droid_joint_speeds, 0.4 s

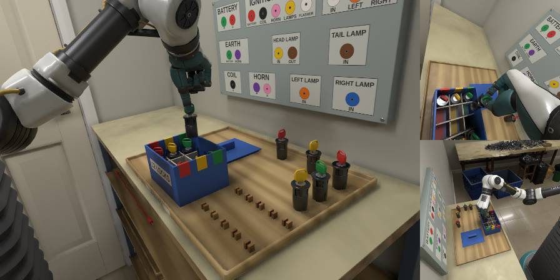R joints 43 29 83 62 -99 -43, 569 -322 1035, 5 8 -100, 60 80 10, 0, tips 15 38 124, 19 53 126, 6 45 63, -10 42 56, -22 42 51. Torso joints 391. Base. Camera 318 -825 1163, 47 81 -35, 84 -54 -11

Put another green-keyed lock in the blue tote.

[-0.16, 0.01, 0.00, 0.03, 0.20, -0.12, 1.00, 0.004, 0.000, 0.000, 0.000, 0.000, 0.000, 0.000, 0.000, 0.000, 0.000, 0.000, 0.000, 0.000, 0.000, 0.000, 0.000, 0.000, 0.000, 0.000]
